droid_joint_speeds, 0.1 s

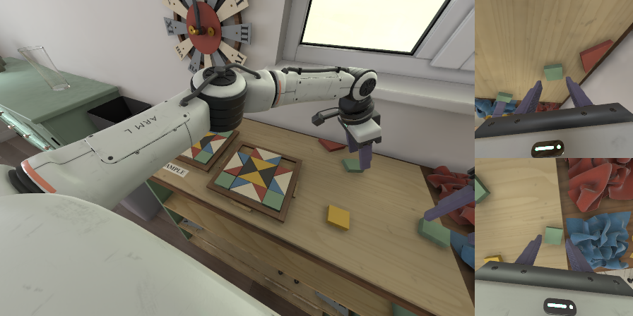R joints 91 58 -83 95 -89 98 54, 479 -331 65, -1 0 -100, -29 -96 0, 63. L joints 95 -8 -100 40 112 -58 -21, 627 -149 65, 21 -46 -86, 91 42 0, 63. Torso joints 295. Base. Head 27 46. Camera 142 36 425, 62 31 -72, 45 -89 0

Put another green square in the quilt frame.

[0.00, -0.01, 0.00, -0.01, 0.00, 0.00, 0.00, 0.51, -0.02, -0.05, 0.01, -0.09, 0.01, -0.02, -0.04, 0.51, 0.000, 0.000, 0.000, 0.00, 0.00, 0.00]
